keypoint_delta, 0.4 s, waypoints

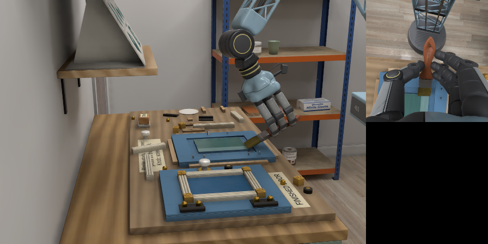R 284 397 1256, 49 87 5, 15 -3 -99, 12, tips 0 -17 175, 30 25 177, 0 18 177, -30 26 177. Base. Camera 507, 0 30 95, 100 1 0

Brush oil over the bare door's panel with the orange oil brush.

R520489502503500489499500512t500520491i500492498m500478489r500489497 B501500500
